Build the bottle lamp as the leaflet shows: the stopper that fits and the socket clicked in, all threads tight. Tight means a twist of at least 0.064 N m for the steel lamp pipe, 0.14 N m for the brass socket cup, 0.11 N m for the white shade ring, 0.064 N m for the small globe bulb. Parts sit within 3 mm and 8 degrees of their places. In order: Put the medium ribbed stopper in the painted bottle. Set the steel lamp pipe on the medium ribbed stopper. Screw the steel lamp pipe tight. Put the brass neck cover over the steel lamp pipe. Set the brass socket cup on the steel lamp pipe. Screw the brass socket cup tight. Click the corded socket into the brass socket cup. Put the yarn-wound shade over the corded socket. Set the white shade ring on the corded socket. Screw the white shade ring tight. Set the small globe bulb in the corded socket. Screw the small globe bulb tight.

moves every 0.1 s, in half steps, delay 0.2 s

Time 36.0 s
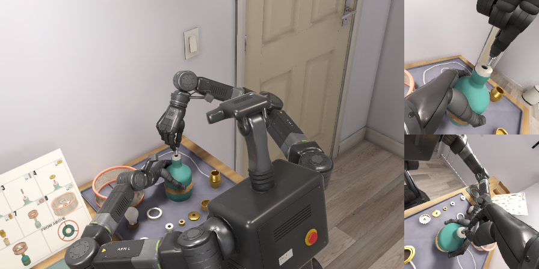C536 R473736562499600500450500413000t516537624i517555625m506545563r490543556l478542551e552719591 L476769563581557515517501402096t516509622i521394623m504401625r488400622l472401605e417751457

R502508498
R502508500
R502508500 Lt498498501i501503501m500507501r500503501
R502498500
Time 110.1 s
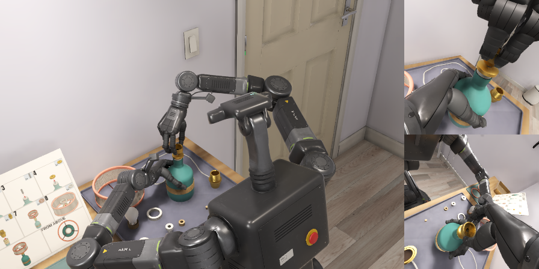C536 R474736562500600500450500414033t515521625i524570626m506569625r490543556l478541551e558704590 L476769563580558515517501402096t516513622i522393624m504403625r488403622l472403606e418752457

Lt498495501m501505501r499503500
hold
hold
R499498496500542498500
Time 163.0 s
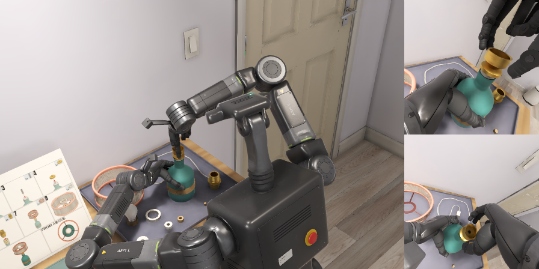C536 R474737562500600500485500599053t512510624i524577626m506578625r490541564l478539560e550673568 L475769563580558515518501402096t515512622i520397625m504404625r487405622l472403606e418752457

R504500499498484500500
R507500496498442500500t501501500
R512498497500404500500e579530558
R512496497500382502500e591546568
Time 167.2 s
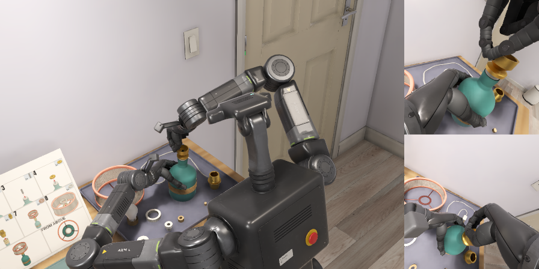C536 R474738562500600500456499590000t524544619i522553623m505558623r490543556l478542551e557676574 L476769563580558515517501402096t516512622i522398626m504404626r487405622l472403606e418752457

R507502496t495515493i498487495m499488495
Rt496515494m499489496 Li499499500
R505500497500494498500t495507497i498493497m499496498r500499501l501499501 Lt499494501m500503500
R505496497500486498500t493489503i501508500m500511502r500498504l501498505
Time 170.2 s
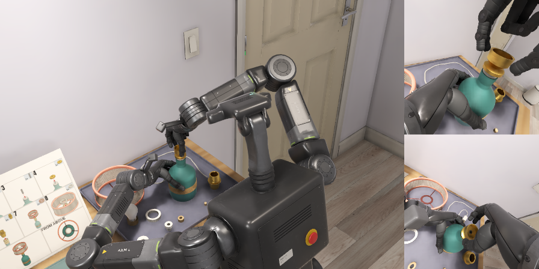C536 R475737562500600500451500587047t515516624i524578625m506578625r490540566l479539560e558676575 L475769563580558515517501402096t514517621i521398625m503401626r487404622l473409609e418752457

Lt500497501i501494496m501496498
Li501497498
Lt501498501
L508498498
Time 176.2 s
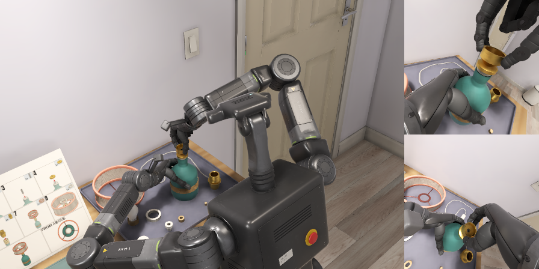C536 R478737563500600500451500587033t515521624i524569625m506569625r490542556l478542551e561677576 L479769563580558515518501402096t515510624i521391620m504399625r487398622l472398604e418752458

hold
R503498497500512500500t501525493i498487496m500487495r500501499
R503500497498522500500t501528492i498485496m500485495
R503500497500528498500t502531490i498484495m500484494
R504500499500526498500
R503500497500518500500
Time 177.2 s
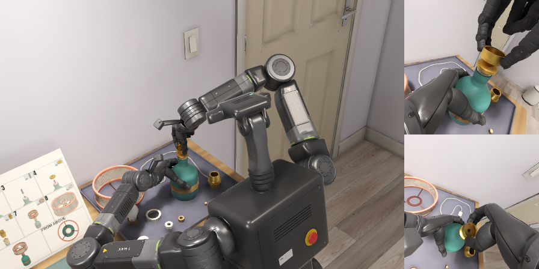C536 R478737563499600500469500595032t511522624i524568625m506570625r490543556l478542551e557675573 L480769563580558515517501402096t515510624i521391620m504399625r487398622l472398604e418752458

R504502499500532498500e473490479
R502502500500528498500
Rt510530491
R504500501500506500500t512530491
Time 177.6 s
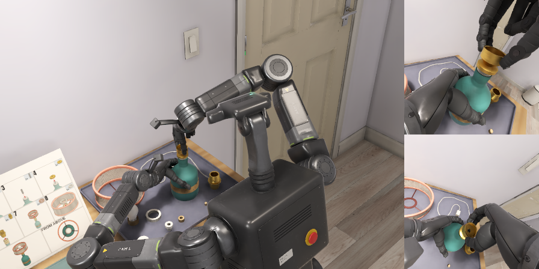C536 R478738563500600500480500598031t509523624i524567625m506570625r490543556l478542551e555674572 L480769563580557515517501401096t515510624i521391620m505399625r487398622l472398604e418752458

hold
Rt513530490
R504500499498506500500
R504500499498514500500
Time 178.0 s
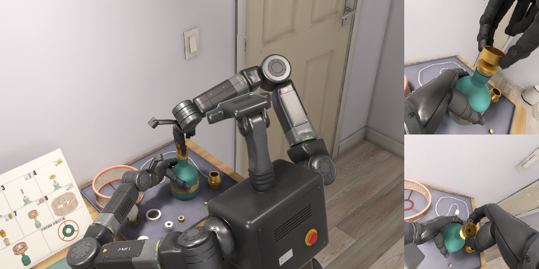C536 R478737563500600500483500599031t510522624i525567625m506570625r490543556l478542551e553674570 L480769563581557515517501401096t515510624i521391620m505399625r487398623l472398604e418753458

R504500499500516500500
Rt512530490m500482493
Lm499511501r500501500
hold
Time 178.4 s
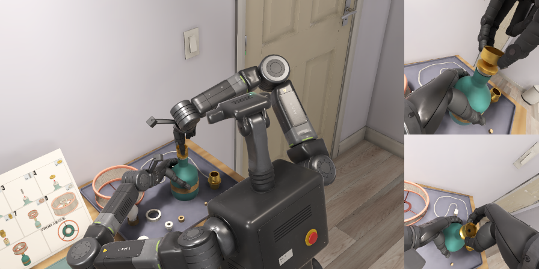C536 R478738563500600500490500599031t511523624i525567625m506570625r490543556l478542551e552673570 L480769563581557515517501401096t515510624i521391620m505399625r487398623l472398604e418753458

hold
R504500499498510500500t512531490
R504500499498516500500 Lt501488503i500503502m499514500r500502501l500501501
R504500499500516500500
hold
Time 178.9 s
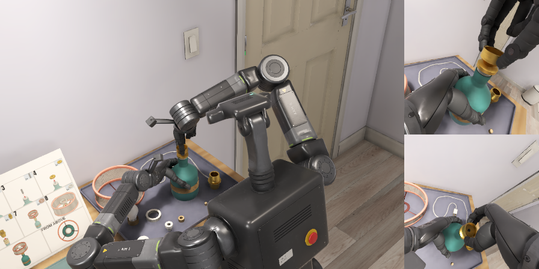C536 R478738563500600500493500600031t513522624i525567625m506570625r490543556l478542551e552673569 L480769563581557515517501401096t515510624i521391620m504399626r487398622l472398604e418753458

hold
hold
R503500497498510500500 Lr500501500
R503500497498516500500
R503500497500514500500
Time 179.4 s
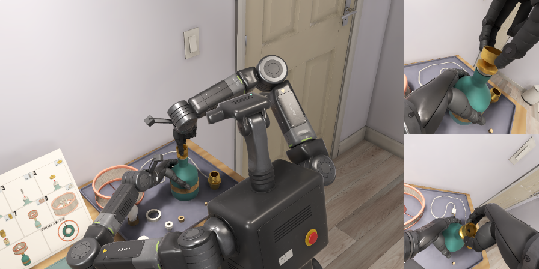C536 R478737563500600500497500600031t514522624i525567625m506570625r490543556l478542551e550673569 L479769563581557515517502401096t515510624i521393622m504399626r487398623l472400604e418753458

hold
hold
R504500499498510498500t512531489i496485495
R504500499498516498500
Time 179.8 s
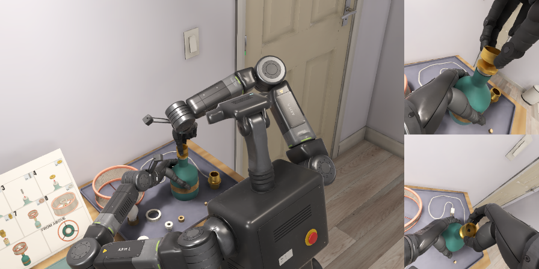C536 R478737563500600500504500600031t514522624i525567625m506570625r490543556l478542551e549673568 L480769563581557515517502401096t515510624i521393622m504399626r487398623l472400604e418753458

R503500497500514500500
hold
hold
Rt509530490
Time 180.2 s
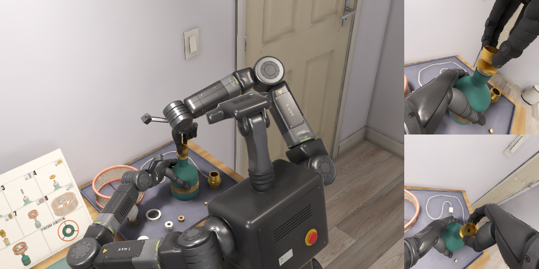C536 R478738563500600500510500599032t516522624i523568625m506570625r490543556l478542551e548673567 L480769563581557515517502401096t515510624i521393622m504399626r487398623l472400604e418753458

hold
R502500498498508500500
R502500498498518500500
R502500498498520500500
hold
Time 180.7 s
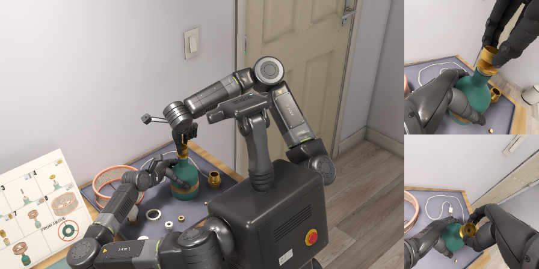C536 R478737563500600500512500599032t516522624i523568625m506570625r490543556l478542551e547673567 L480769563581557515517502401096t514510624i521393622m504399626r487398623l472400604e418753458

hold
hold
R503500497500512500500t508530490i498484496
R503500497500520500500
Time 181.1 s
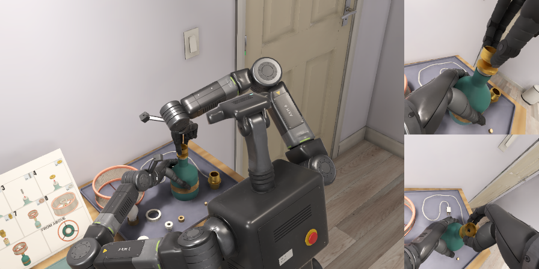C536 R478737563500600500519500598032t516522624i523568625m506570625r490543556l478542551e546673566 L480769563581557515517502401096t514510624i521393622m504399626r487398623l472400604e418753458

R503500497500518500500
hold
Lt503488503r499502500
hold
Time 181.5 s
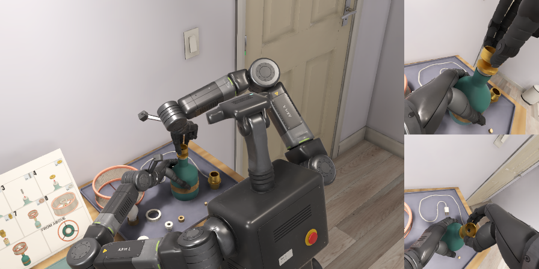C536 R478737563500600500527500596031t514523624i524568625m507570625r490543556l478542551e544673565 L480769563581557515517502401096t514510624i521393622m504399626r487398623l472400604e418753458

hold
R503502497498514500500e490498492
R503502497498522500500
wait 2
Rt511530490i497484495
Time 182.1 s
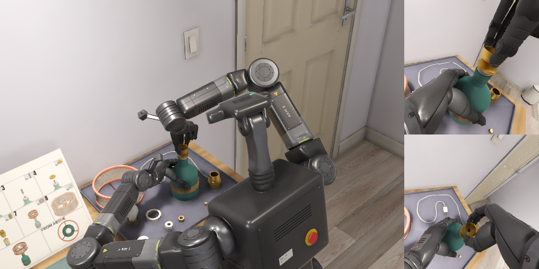C536 R478737563500600500534500594031t514523624i524568625m507570625r490543556l478542551e543673564 L480769563581557515517502401096t515510624i521393622m504399626r486398622l472400604e418753458

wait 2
R503500497498514500500
R503500497498522500500
R503502497500520498500
R503502497 Lt501488503r501502501
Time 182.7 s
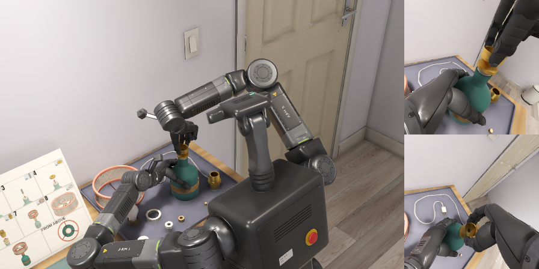C536 R478737563499600500540500592031t515523624i525567625m507570625r490543556l478542551e542673563 L480769563581557514516502401096t515510624i521393622m504399626r487398622l472400604e418753458

hold
R503502497498502500500t504529490i497487496m499481492
Rt500526491m499481492
R505500495t498512497i499494498m500490497 Lr500501500
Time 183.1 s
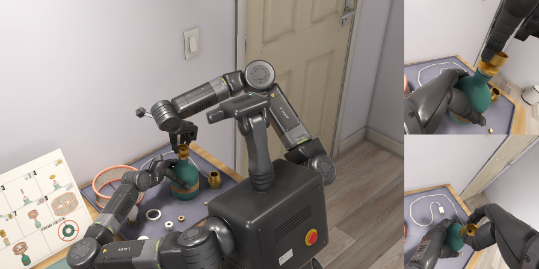C536 R478737564500600500545499589026t524527623i524565625m506570625r490543556l478542551e541674563 L480769563581557515517502401096t515511623i521393622m505399626r487398623l472400604e418753458

R505496495t498499500i501500500m500500501
R505494495t498498500i501501500m500501500
R503494495t498498500i500501500m500501500
R503494497t499498500i499501500m500501499
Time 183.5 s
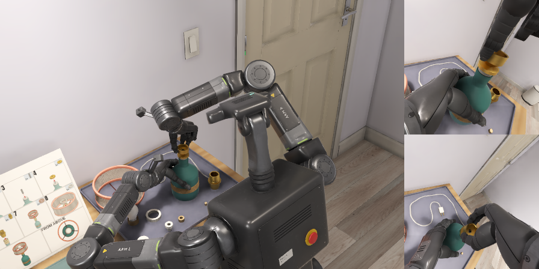C536 R478737564500600500545500589029t524525624i524566625m506571626r490543556l478542551e541674563 L480769563580557515517502401096t515511623i521393622m505399626r487398623l472400604e418752458

R503494497t499497500i499501500m500502500
R506482499500494500500t497493501i499506500m500505500r500499502l500499501
R508462498500484500500t494491501i499510500m500508500r500499504l500498504
R517456502500464502500t494493501i499510500m500505500l501497504
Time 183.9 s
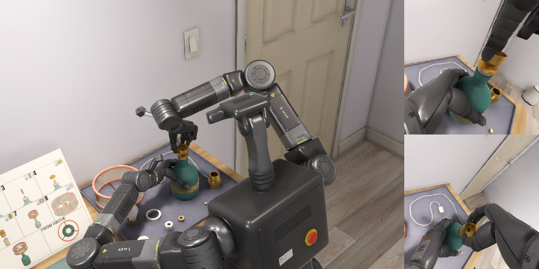C536 R478737563500600500545500589036t523522624i524571625m506574625r490543556l478542551e541673562 L479769563580558515517502402096t515511623i521393622m504399626r487398623l472400604e418752458

R532472505500440502500t495497500i500505500r500499506l501499505e572484529
R543494509500422500500i500501500r500500504e594496547
R547508510500414500500i500499500m500499500r500501503l501500503e603512557
R544514513500414500500t499500500i500499500r500500502l500500502e604528563
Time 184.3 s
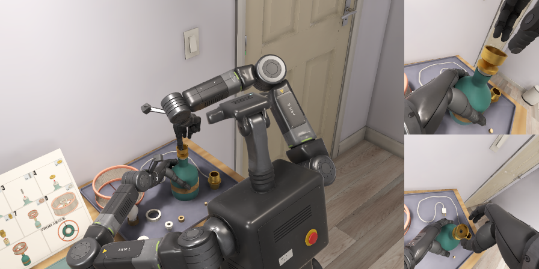C536 R482731564500600500517500598051t517514625i524581625m506580625r490541562l478539556e549670565 L479769563580557515517502402096t515511624i521393622m504399626r487398623l472400604e418752458

R542518515500414502500l500500502e609542564
R541522518500414500500e606556560
R539524518500412500500r500499501e609568556
R535528519500414500500e603576549
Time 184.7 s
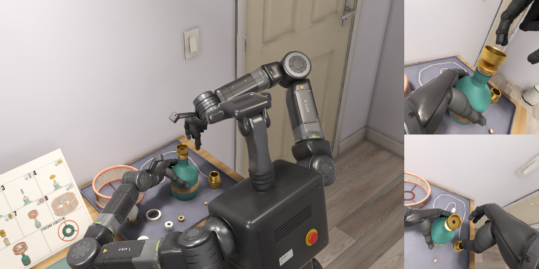C536 R490734566500600500460500592050t515514624i524580625m506579625r490541564l478539559e569675576 L479769563580558515517502402096t515511624i521393622m504399626r487398623l472400604e418752458

R531530518500414500500r500499501e597580540
R528534516500414500500e585582530
R523536513500414500500e569580524
R523540511500412502500e553576517 Lt500487503
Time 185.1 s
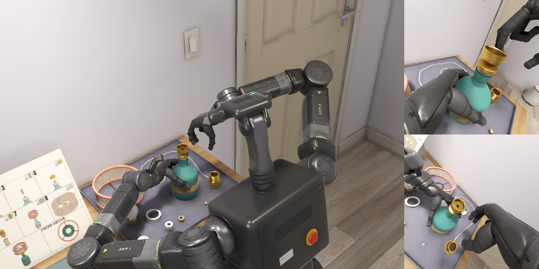C536 R497740570500600500416500554050t515514624i524580625m506579625r490540566l478539559e589689586 L480769563580558515518502402096t515511624i521393622m504399626r487398623l472400604e418752458

R520540508500414502500e536564513
R517542504500414502500
R515542501500414500500
R514544497502412500500
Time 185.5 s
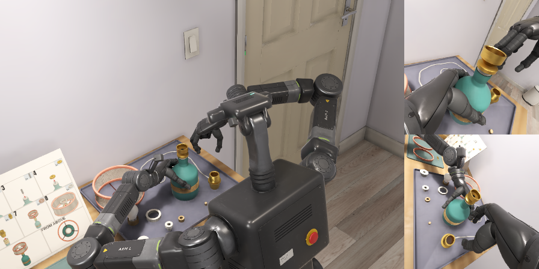C536 R501748572500600499400500498050t515514624i524580625m506579625r490540566l478539559e601703590 L480769563580558515518502402096t515510624i521393622m504398626r487398623l472400604e418752458

R513546495502410502500
R512544491500412502500e460532515
R512544489500412500500
R510542488502428500500
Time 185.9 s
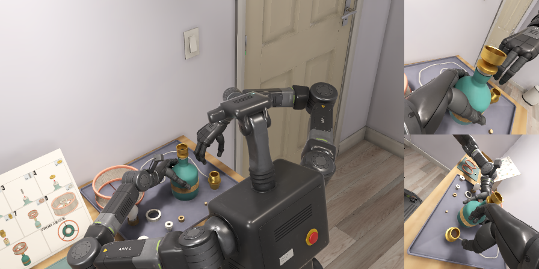C536 R503757572500600500418500443050t515514624i524580625m506579625r490540566l478539559e599713593 L480769563580558515518502402096t515509624i521393622m504398626r487398622l472400604e418752458

R508542490500454502500
R506534492500478502500
hold
hold
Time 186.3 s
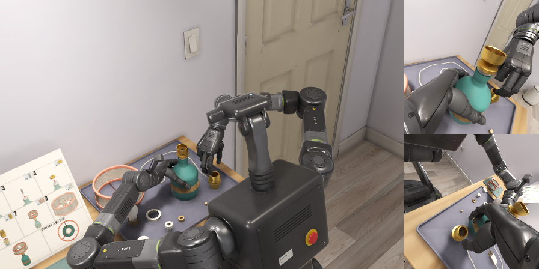C536 R505766570500600499449499414050t515514624i524580625m506579625r490540566l478539559e592719595 L480769563580558515518502402096t515509624i521393622m504398626r487398622l472400604e418753458

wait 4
R498498498
hold
hold
R502498500
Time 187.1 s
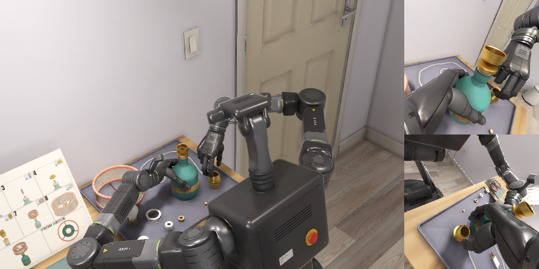C536 R505767570500600499450499413050t515514624i524580625m506579625r490540566l478539559e591720595 L480769563580558515518502402096t515509624i521393622m504398626r487398622l472400604e418753458

Lt500488503i500502501r501502500
R502502500
R502512500
R500526500
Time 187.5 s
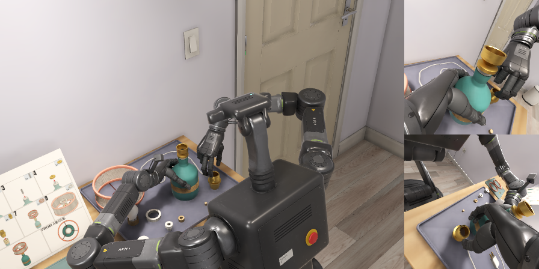C536 R505767570500600499450499413050t515514624i524580625m506579625r490540566l478539559e591720595 L480769563580558515518502402096t515511623i521393622m504398626r487398622l472400604e418753458

R500534500
R500534498t500503500i500497500m500497500
R502528498t500505500i500495500m500495500e498504500
R502520498502500500500i500495500m500495500e498500500
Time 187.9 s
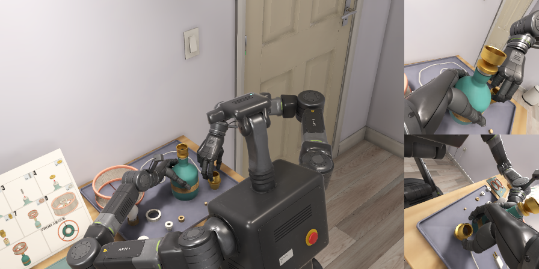C536 R505772570500600499450499413050t515514625i524580625m506579625r490540566l478539559e591722595 L480769563580558515518502402096t515511623i521393622m504398626r487398622l472400604e418753458

R502510500t500504500i500495500m500495500
Rt500504500i500495500m500495500
Rt499504500i500495500m500495500
R500498498t499504500i500495500m500495500
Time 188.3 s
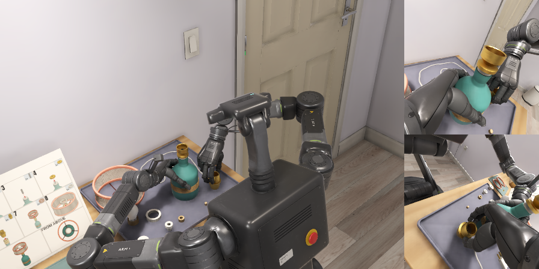C536 R505776570500600500450500413038t516520625i524573625m506573625r490540566l478539559e591723595 L480769563580558515518502402096t515511623i521393622m504398626r487398622l472400604e418753458

Rt500505500i500495500m500495500
Rt501505499i500498499m500498499
Rt501515496i499494498m500494497r500501498l501500498
R502500500t502524493i499489497m500490496r500500497
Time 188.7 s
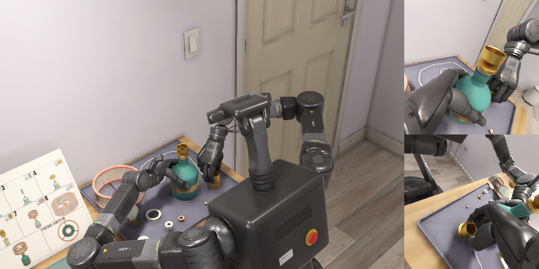C536 R505776570500600500450500413032t515522625i524569626m506568626r490540566l478539559e591723595 L480769563580558515518502402096t515511623i521393622m504398626r487398622l472400604e418753458

Rt502526492i498487497m500488496r500500497l501500497
R502490500i498486496r500500497
R502474498m499488495r500500497l501500498
R500450498r500500497l500500498
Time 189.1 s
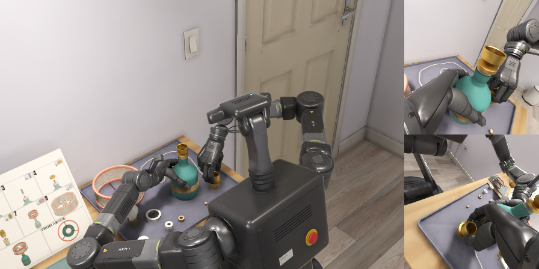C536 R505776570500600500450500413029t515524624i524569625m507568625r490540563l479539557e591723595 L480769563580558515518502402096t515511623i521393622m504398626r487398622l472400604e418753458

R497428497r500500497l500500498
R495410497e493464497
R490396494t503525492m500489496r500501497l500501498e483452496
R486386493
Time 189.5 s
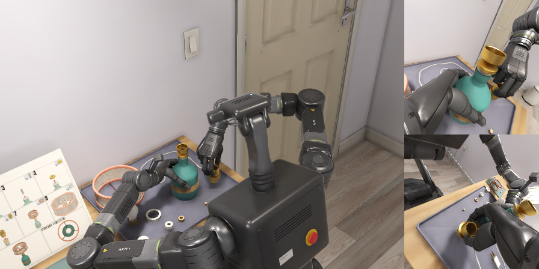C536 R505766570500600500450500413029t515524624i524569625m506567625r490540559l479539554e591720595 L480769563580558515518502402096t515511623i521393622m504398626r487398622l472400604e418753458

R481384488
R475386489r500501499l500501499 Li499502500m500514500
R469386489e451446491
R461392490e442444488
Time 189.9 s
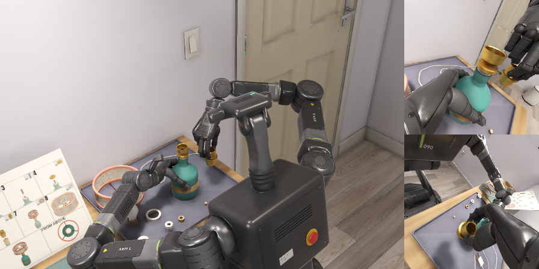C536 R502745568500600500450500413029t515524624i524569625m506567625r490541557l478540552e587711594 L480769563580558515518502402096t515511623i521393622m504398626r487398622l472400604e418752458

R451400491r499501499l500501499e436444481
R439414491
R432444489
R431472485
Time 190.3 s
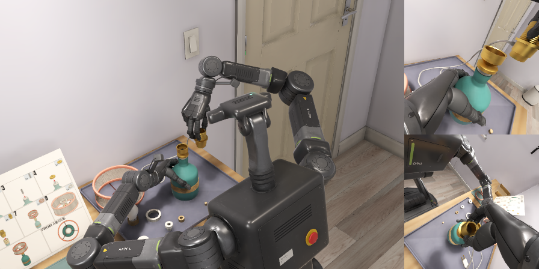C536 R493724567500600500450500413029t515524624i524569625m506567625r490542556l478542551e577701592 L480769563580558515518502402096t515511623i520394622m504398626r487398622l472400604e418752458

R438496479500500500500
R457508481
R477518487
R493518495e498504500
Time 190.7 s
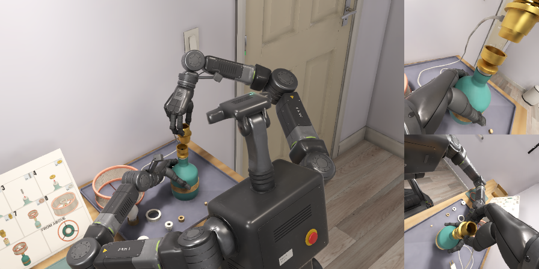C536 R480720564501600500450500413029t515524624i524569625m506567625r490542556l478542551e562696588 L479769563580558515518502402096t515511624i520394622m504398626r487398622l472400604e418752458

R502512498
hold
hold
hold
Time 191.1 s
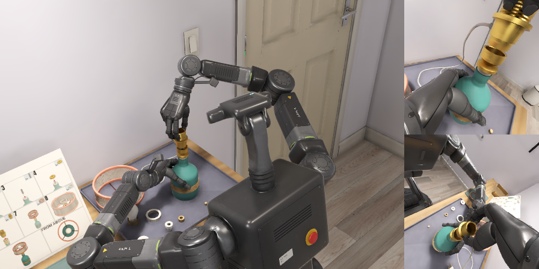C536 R478723563500600500450500413029t515524624i524569625m506567625r490542556l478542551e560697588 L480769563580558515518502402096t515511624i520394622m504398626r487397622l472400604e418752458

hold
R503502503
R505504505
R505508503 Li501501501
R504508499
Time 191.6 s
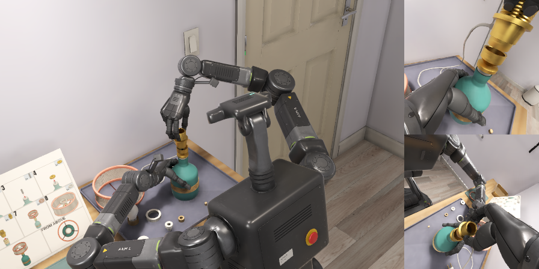C536 R478723563500600500450500413029t515524624i524569625m506567625r490542556l478542551e560697588 L479769563580558515518502402096t515511624i520394622m504398626r487397622l472400604e418752458

R502510500
R502508500
R502510500
R502510498
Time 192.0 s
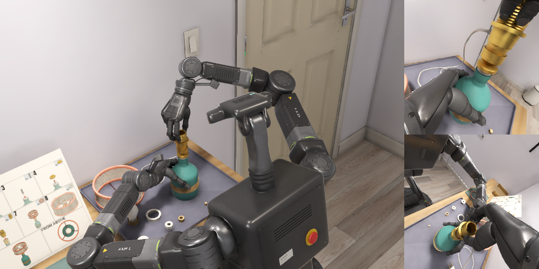C536 R478725563500600500450500413029t515524624i524569625m506567625r490542556l478542551e561698589 L479769563580558515518502402096t515511624i521393622m504398626r487397622l472400604e418752458

R502506498
R502502498
hold
hold
